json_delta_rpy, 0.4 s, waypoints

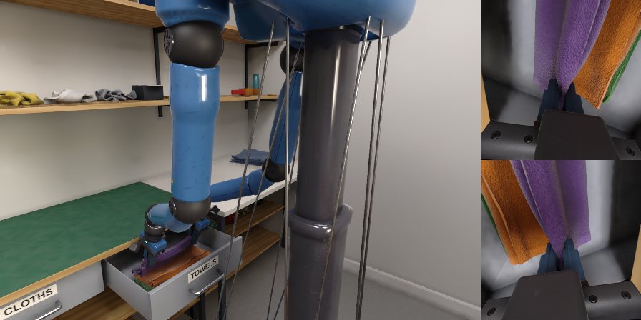R 478 -105 746, 33 -1 -95, 95 0 33, 13. L 477 110 745, 33 0 -95, -95 0 -33, 12. Base. Camera -374 634 1383, 61 -75 -25, -78 -63 1

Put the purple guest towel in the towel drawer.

{"right": {"position": {"x": -26.4, "y": -0.1, "z": -20.1}, "rotation": {"roll": 0.2, "pitch": 1.6, "yaw": 0.0}, "grip": 0.07}, "left": {"position": {"x": -25.9, "y": 0.2, "z": -20.5}, "rotation": {"roll": -0.1, "pitch": 1.5, "yaw": 0.0}, "grip": 0.07}}
